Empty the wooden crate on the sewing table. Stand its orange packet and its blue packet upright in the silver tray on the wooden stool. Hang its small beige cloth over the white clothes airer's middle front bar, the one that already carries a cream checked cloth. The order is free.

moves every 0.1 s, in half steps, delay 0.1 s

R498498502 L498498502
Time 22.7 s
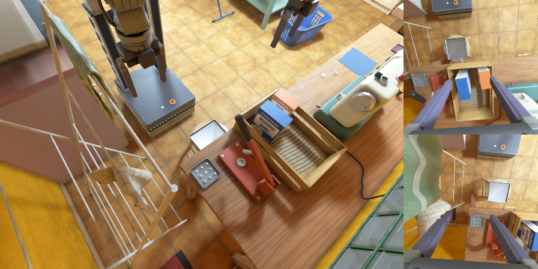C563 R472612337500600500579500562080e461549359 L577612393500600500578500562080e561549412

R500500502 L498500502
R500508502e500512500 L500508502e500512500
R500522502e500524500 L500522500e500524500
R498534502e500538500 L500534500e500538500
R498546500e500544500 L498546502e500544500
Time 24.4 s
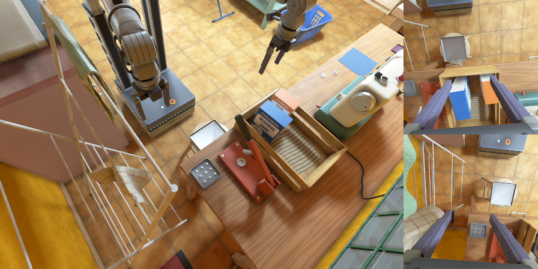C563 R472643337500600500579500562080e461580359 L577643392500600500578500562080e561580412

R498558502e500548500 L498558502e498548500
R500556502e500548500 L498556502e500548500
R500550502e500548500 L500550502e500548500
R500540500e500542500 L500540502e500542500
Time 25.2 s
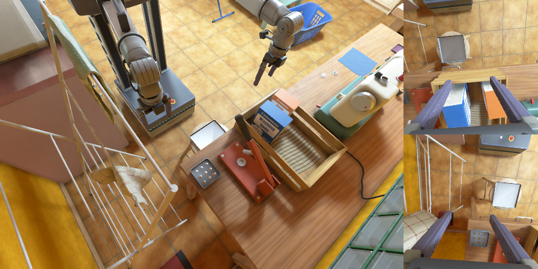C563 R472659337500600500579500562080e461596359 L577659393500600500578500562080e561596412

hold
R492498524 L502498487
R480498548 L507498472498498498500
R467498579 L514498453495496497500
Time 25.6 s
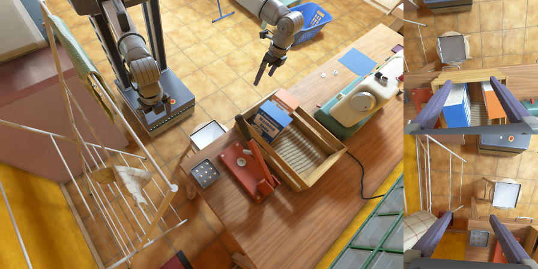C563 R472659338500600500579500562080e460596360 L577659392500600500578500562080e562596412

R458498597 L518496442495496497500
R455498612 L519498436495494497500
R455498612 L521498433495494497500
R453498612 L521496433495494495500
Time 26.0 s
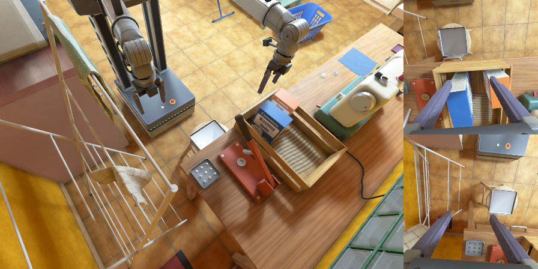C563 R464659356500600500579500562080e453596378 L580659381502600498577500564080e564596402

R453496612 L521496433495496495500
R454498610 L519496436495496497500
R456498609 L521496435495496497500
R459498601 L520496440495496497500
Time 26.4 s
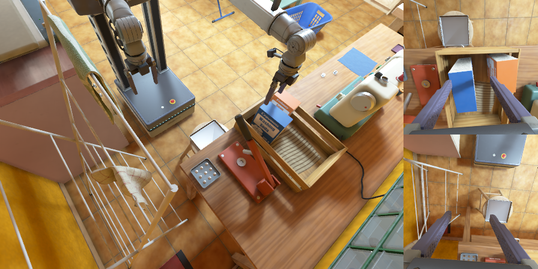C563 R455659378500600500579500562080e443596400 L585659368505600495574500567080e567596391

R464498585 L515496449495496497500
R472498562 L512496463
R483498540 L506496477498498498500
R493498517 L504498489
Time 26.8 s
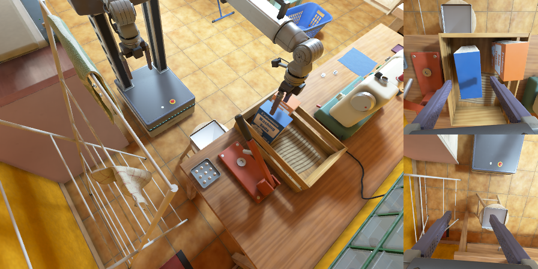C563 R448659395500600500579500562080e435596417 L588659357507599492573500569080e570596382

R497498507
L500498502
hold
hold
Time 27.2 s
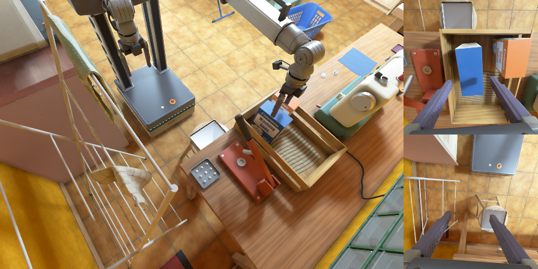C563 R447659397500600500579500562080e434596419 L589659355507599492572500569080e570596381

hold
hold
hold
R500498502
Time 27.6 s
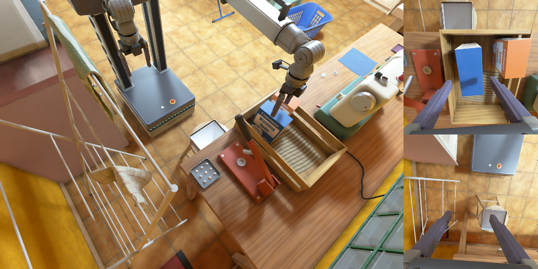C563 R447659397500600500579500562080e434596419 L588659355507599492572500569080e570596381

hold
hold
hold
R498502502 L500502500
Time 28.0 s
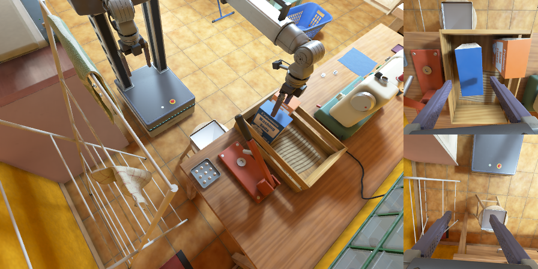C563 R447659397500600500579500562080e434596419 L589659355507599492572500569080e570596381

R498514502e500516502 L500514500e500516500
R500532500e500532500 L500532500e500532500
R500548500e500544500 L498548502e500544500
R500558500e500550500 L498558502e500550498
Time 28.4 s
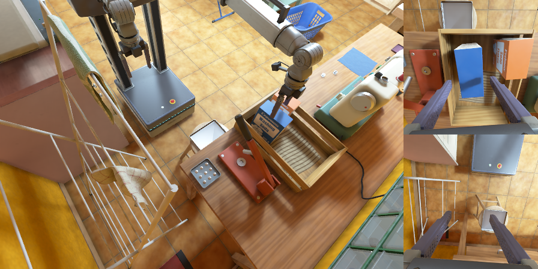C563 R447662397500600500579500562080e434599419 L589662355507599492572500569080e570599381

R498560502e500550502 L498560502e502550498
R500560502e500548500 L500558500e502548498
R500556502e500548500 L500556500e500548500
R500548500e500548500 L500546500e498548502
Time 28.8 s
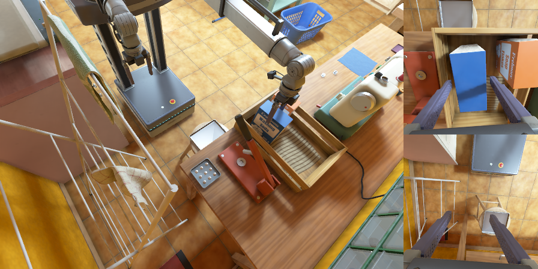C563 R447672397500600500579500562080e434609419 L588672355507599493572500569080e570609381

R498530500e500532500 L500530502e496532503
hold
hold
hold
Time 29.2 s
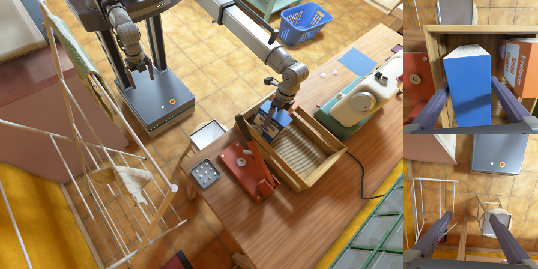C563 R447679397500600500579500562080e434616419 L589679355507599492572500569080e570616381

hold
L498498500500500500492
hold
hold
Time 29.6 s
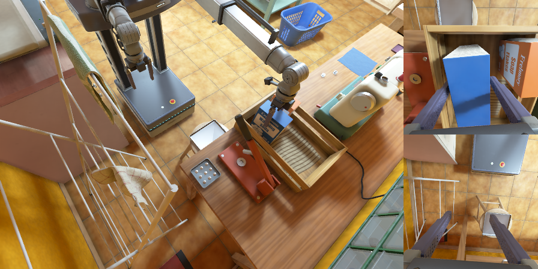C563 R447679397500600500579500562080e434616419 L589679355507599492572500569080e570616381

hold
hold
L500496502500500500492
hold
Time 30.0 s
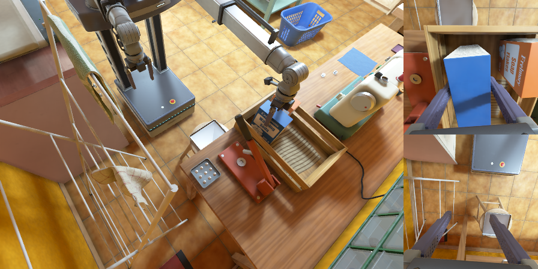C563 R447679397500600500579500562080e434616419 L588679355507599492572500569072e570616381

L500496502500500500492
hold
L500496500500500500492
hold
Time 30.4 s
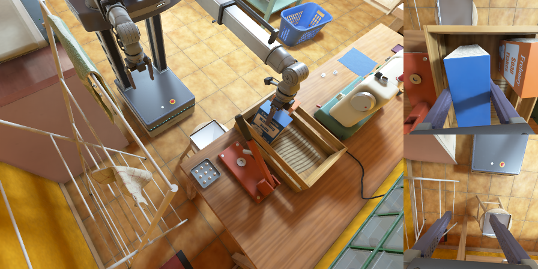C563 R447679397500600500579500562080e434616419 L588679355508599492572500569060e570616381

L500496500500500500492
hold
hold
R500496502
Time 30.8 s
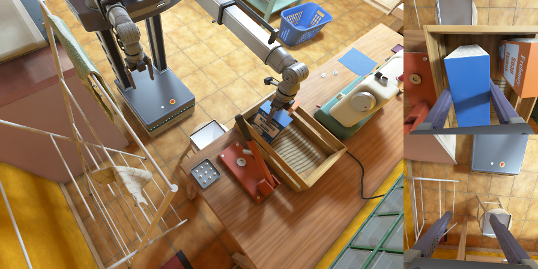C563 R447679397500600500579500562080e434616419 L589679355508599492572500569059e570616381

R500488502e500490500 L500486502e500490502
R500474500e500476500 L500472502e500476502
R500456500e500462500 L498456502e500462502
R498444502e500454500 L496438503e496454503
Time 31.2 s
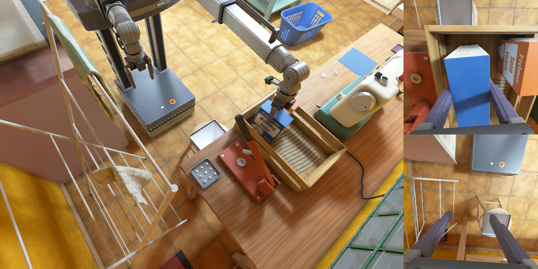C563 R447677397500600500579500562080e434614419 L589677355508599492572500569059e570614381

R498432502e500450502 L498428502e495450505
R498436502e500452502 L498432502e497452505
R498436502e500452500 L498432502e498452502
R498438502e500452502 L498434500e500452500
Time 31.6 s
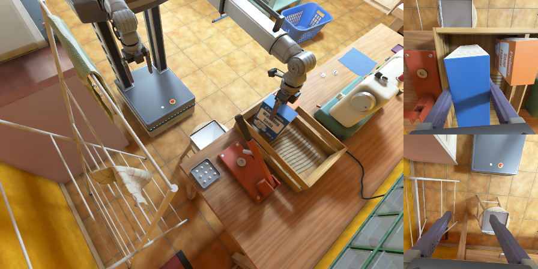C563 R447667397500600500579500562080e434604419 L589667355508599492572500569059e569604381

R498436502e500452500 L498432500e500452502
R500438500e500452500 L500434502e500452502
R500438500e500452500 L498434502e500452502
R498444502e500452500 L498440502e500452500
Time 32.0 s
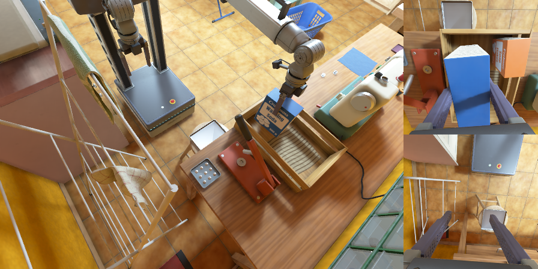C563 R447657397500600500579500562080e434594419 L588657355508599492572500569059e569594381

R498456502e500458502 L498452502e502458498
R498474502 L500470502
hold
hold
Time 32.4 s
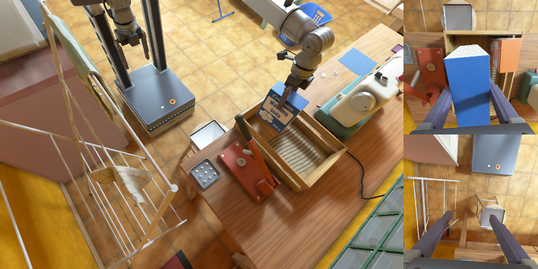C563 R447649397500600500579500562080e434586419 L589648355508599492572500569059e570586381

hold
hold
L479494508
L458494516500502500500
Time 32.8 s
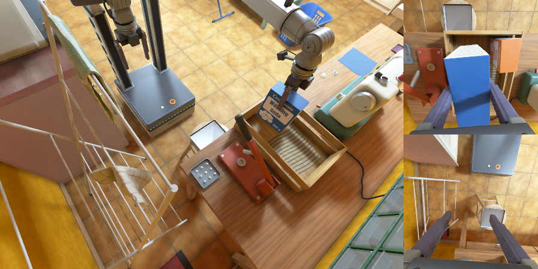C563 R447649397500600500579500562080e434586419 L589649355508599492572500569059e570586381

L428492527
L411492534500504500500
L399494536500504500500
L401494536500504500500
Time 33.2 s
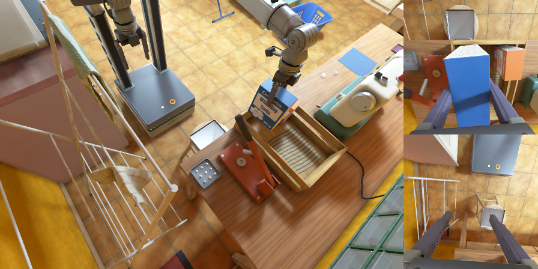C563 R447649397500600500579500562080e434586419 L577649359508599492573500568059e558586386

L401494536500504500500
L401494536498506500500
L399494536
L401494538500504500500
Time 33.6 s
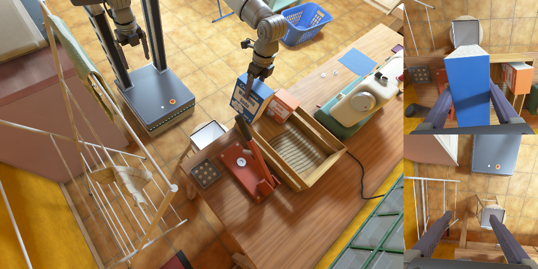C563 R447649397500600500579500562080e434586419 L557649366508599491575500566059e540586394

L401494536500504500500
L403494535500504502500
L410494532500504502500
L424494528500504500500
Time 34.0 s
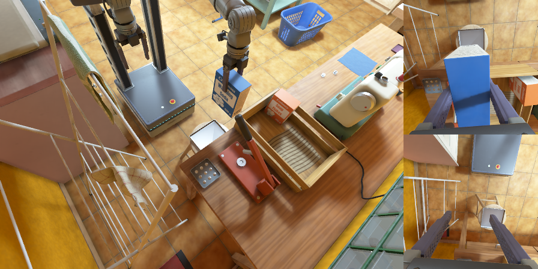C563 R447649397500600500579500562080e434586419 L537649373507599491577500564059e522586402

L445494522
L464494514
L485496507
hold
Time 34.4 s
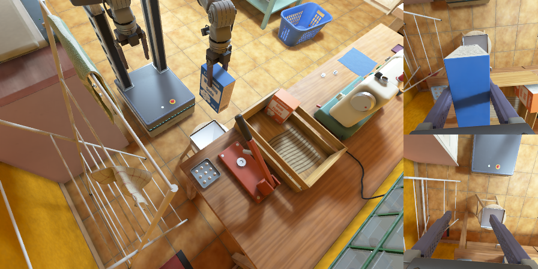C563 R447649397500600500579500562080e434586419 L525649378508599490578500562059e512586407

hold
hold
L498494502
R500500502 L498496502
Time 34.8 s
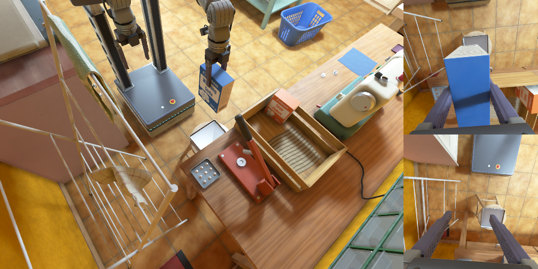C563 R447649397500600500579500562080e434586419 L525649378507599491578500562059e511586407

R500504502 L498500502
R500512502e500514500 L498508502e500514500
R498522502e500524500 L500518502e500524500
R500530502e500532500 L500528502e500532500
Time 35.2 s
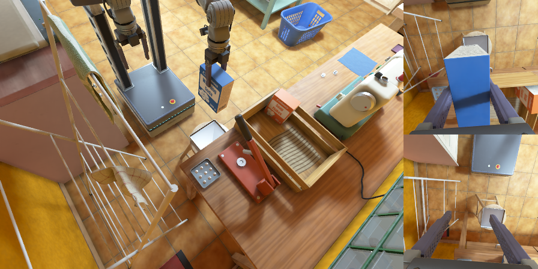C563 R447650397500600500579500562080e434587419 L524649378507599491578500562059e511587407

R500534500e500536500 L500530502e502536500
R500540500e500540500 L500536502e502540498
R498546502e500544500 L500544500e502544498
R498554502e500548502 L500550500e501548496
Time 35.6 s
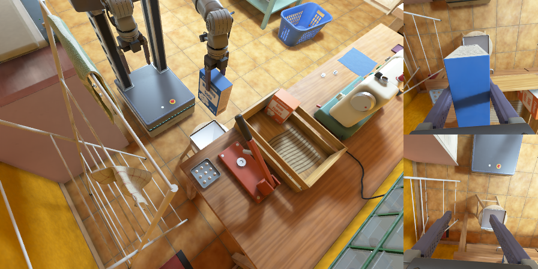C563 R447656397500600500579500562080e434594419 L524656378507599491578500562059e511594407

R500560502e500548500 L498556502e501548496
R500558500e500548500 L498554502e502548498
R500558502e500548500 L498554502e502548498
R500558502e500548500 L500556502e502548498
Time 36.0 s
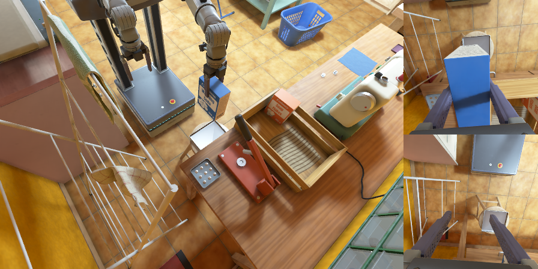C563 R447666397500600500579500562080e434604419 L524666378507599491578500562059e511604407

R500560502e500548502 L500556502e502548498
R500558500e500548500 L500554502e502548498
R500558500e500548500 L500554500e500548498
R498560502e500548500 L498558500e502548498
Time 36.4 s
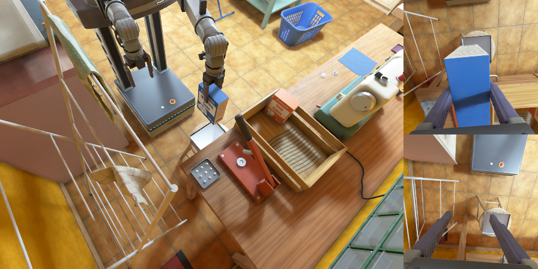C563 R447676397500600500579500562080e435614419 L524676378507599491578500562059e511614407

R498560502e500548502 L498558500e502548498
R500562502e500548502 L498558502e502548500
R500558500e500548500 L500554502e502548500
R500558502e500548500 L500554502e502548500
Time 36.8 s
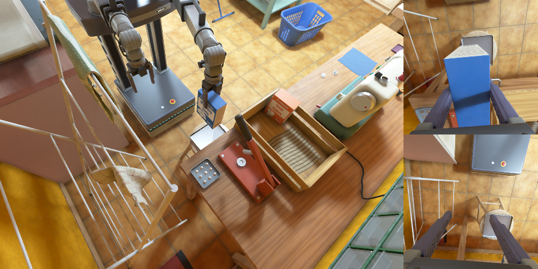C563 R447686397500600500579500562080e434624419 L524686378507599491578500562059e511624407

R500560502e500548500 L500556502e502548500
R500560502e500548502 L500556502e502548498
R500560500e500548500 L500558502e502548498
R498558500e500548500 L500554500e502548498
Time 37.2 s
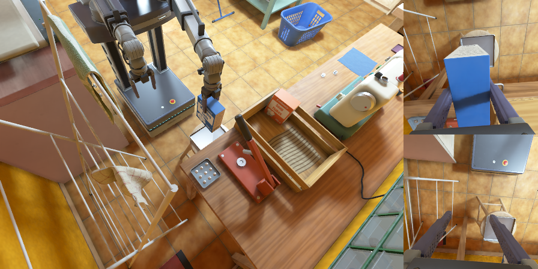C563 R447696397500600500579500562080e434634419 L524696378507599491578500562059e511634407

R498560500e500548500 L498556500e500548498
R500560502e500548502 L498556500e500548498
R500560502e500548502 L498556502e502548500
R500560502e500548502 L500556502e502548500
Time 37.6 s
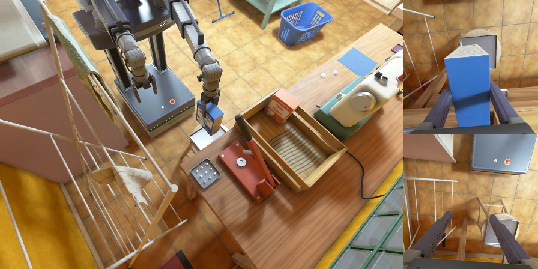C563 R447706397500600500579500562080e434644419 L524706378507599491578500562059e511644407

R500560502e500548500 L500556502e502548500
R500558500e500548500 L500556502e502548498
R500560500e500548500 L500556502e502548498
R500558500e500548500 L500554500e502548498
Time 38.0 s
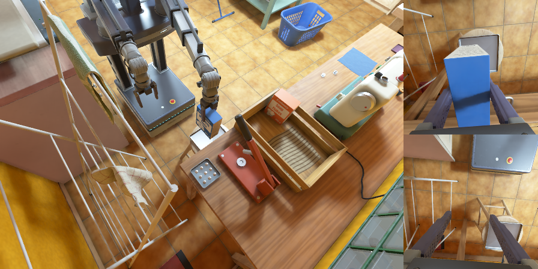C563 R447716397500600500579500562080e434654419 L524716378507599491578500562059e511654407

R500560502e500548502 L500556500e502548498
R500560502e500548502 L500556500e502548498
R498558502e500548502 L498554502e500548500
R498558500e500548500 L498554502e500548500
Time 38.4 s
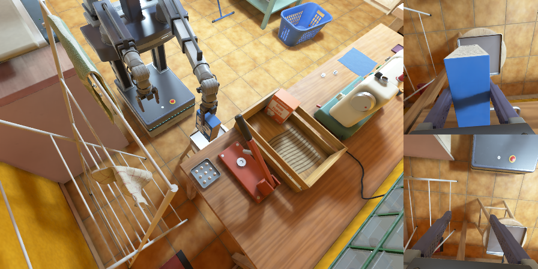C563 R447726397500600500579500562080e435664419 L524726378507599491578500562059e511664407

R500560500e500548500 L500556502e502548500
R500560500e500548500 L500556500e502548498
R500558502e500548502 L500556500e502548498
R500556502e500548502 L498552500e500548500
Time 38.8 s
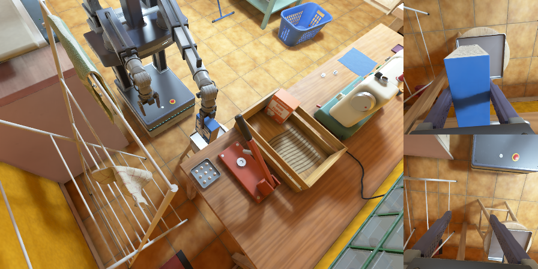C563 R447736397500600500579500562080e434674419 L524736378507599491578500562059e511674407

R500550502e500548502 L500546502e500548502
R500542500e500544500 L500538502e498544502
R500530500e500532500 L500528502e500532500
R500518500e500520500 L500516500e500520500
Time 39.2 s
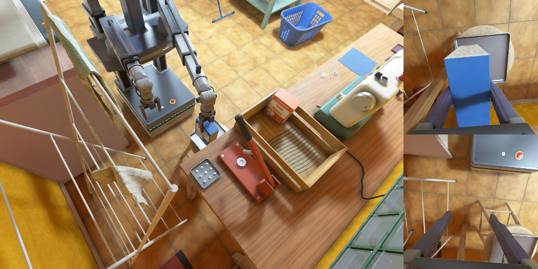C563 R447746397500600500579500562080e434683419 L524746378507599491578500562059e511683407

R498510502e500512502 L500508500e502512498
hold
L498496502
hold
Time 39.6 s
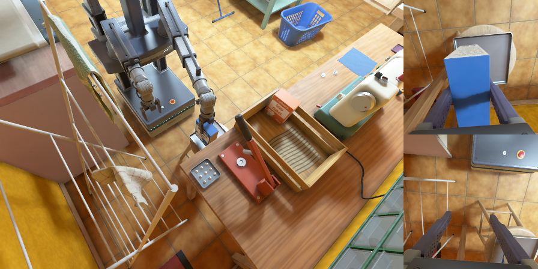C563 R447749397500600500579500562080e434686419 L524749378507599491578500562059e511686407

hold
hold
hold
hold
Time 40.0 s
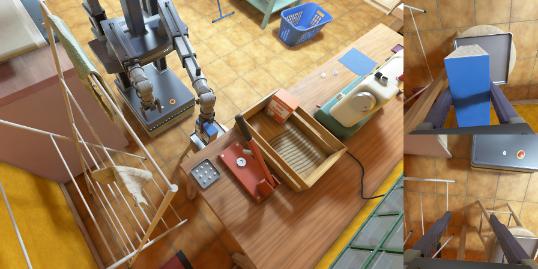C563 R447749397500600500579500562080e434686419 L524748378507599491578500562059e511686407

R500500500
L500498500
R500502500
R500504500 L500500502
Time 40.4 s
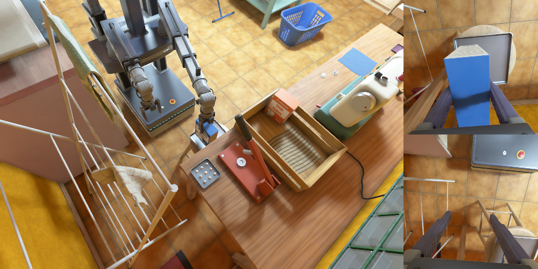C563 R447749397500600500579500562080e434686419 L524748378507599491578500562059e511686407

R500504502e500506502 L500502502e500506500
R500506502e500508502 L500504502e502508500
R500508502e500510502 L500504500e502510498
R500504500e500508500 L500502500e500508500
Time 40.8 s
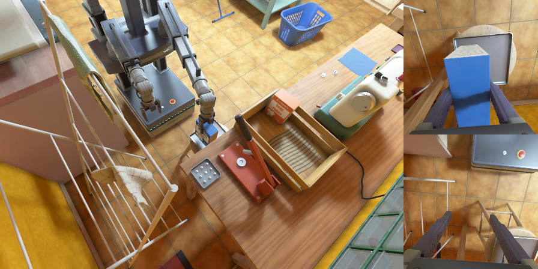C563 R447750397500600500579500562080e434687419 L524749378507599491578500562059e511687407

R500506500e500508500 L500504500e502508498
R500508500e500510500 L500506502e500510500
R500508502e500510502 L498504502e500510500
R500508502e500510502 L498504502e500510500
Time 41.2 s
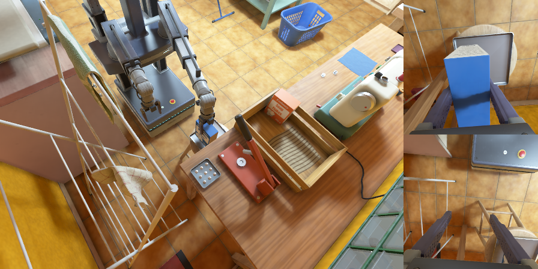C563 R447751397500600500579500562080e434688419 L524751378507599491578500562059e511688407

R500508502e500510502 L500504500e500510500
R500510500e500512500 L500506500e502512498
R500512500e500514500 L500508500e502514498
R500510500e500512500 L500506502e500512500
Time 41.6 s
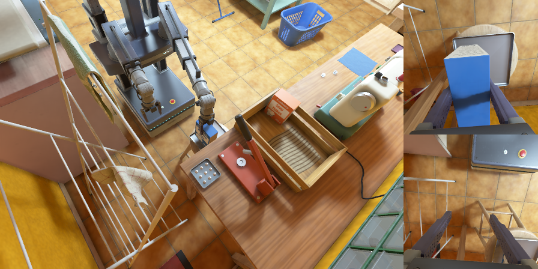C563 R447753397500600500579500562080e435690419 L524753378507599491578500562059e511690407

R498510502e500514502 L500508502e502514500
R498514502e500516502 L500510502e500516500
R500510500e500512500 L500508500e502512498
R500510500e500512500 L498508500e500512498
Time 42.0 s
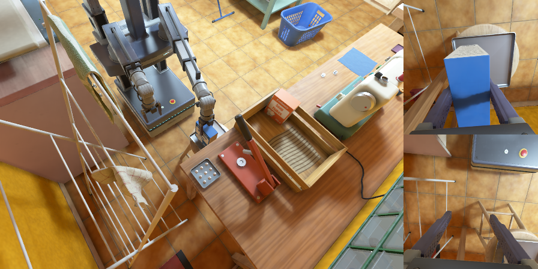C563 R447755398500600500579500562080e434692419 L524755378507599491578500562059e511692407

R500510500e500512500 L498508500e500512498
R500510502e500514502 L498508502e500514500
R500510500e500512500 L500508502e502512500
R500510500e500514500 L500508502e502514500
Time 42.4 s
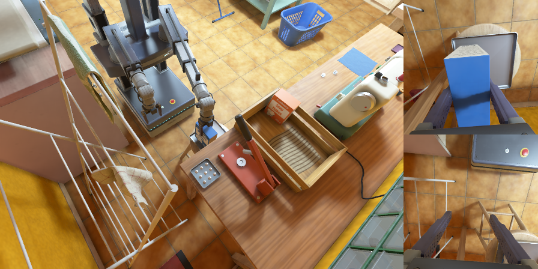C563 R447757397500600500579500562080e434695419 L524757378507599491578500562059e511695407

R500510500e500514500 L500508500e502514498
R500510502e500512502 L500508500e500512498
R500510502e500512502 L500508500e500512498
R500510502e500512502 L500508500e502512498
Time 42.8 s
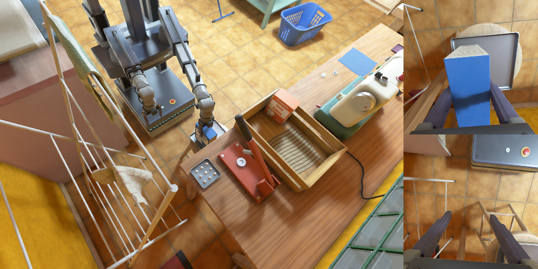C563 R447760397500600500579500562080e435697419 L524759378507599491578500562059e511697407

R500510500e500512500 L500506502e502512500
R500510500e500512500 L500506502e502512500
R498510500e500512500 L500506502e502512500
R498510502e500512502 L500506500e502512498
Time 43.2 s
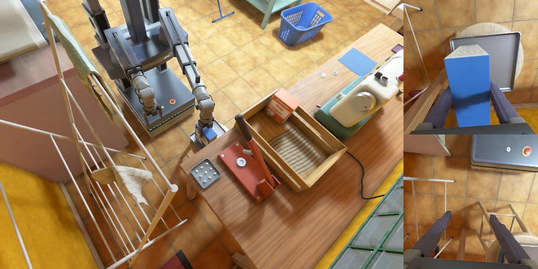C563 R447762397500600500579500562080e435699419 L524761378507599491578500562059e511699407

R500508502e500510502 L498506500e500510498
R500496500e500498500 L500494500e499498504
Le499496506
hold
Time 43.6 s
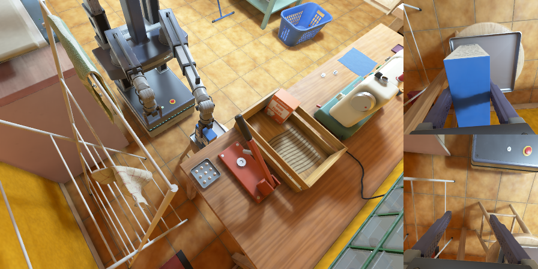C563 R447763398500600500579500562080e434700419 L524763378507599491578500562059e511700407

hold
hold
L500498500500500500522
hold
